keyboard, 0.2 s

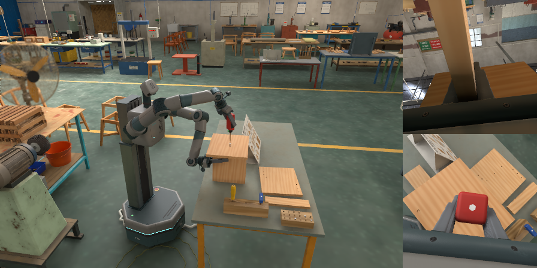R 196 751 1705, 43 86 26, 53 -1 -85, 42. L 169 1027 1700, 97 -18 -17, 18 1 98, 18. Base. Camera 1220, -1 44 90, 100 1 0

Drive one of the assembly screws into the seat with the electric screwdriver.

R> a1 f1 x10 L> x18
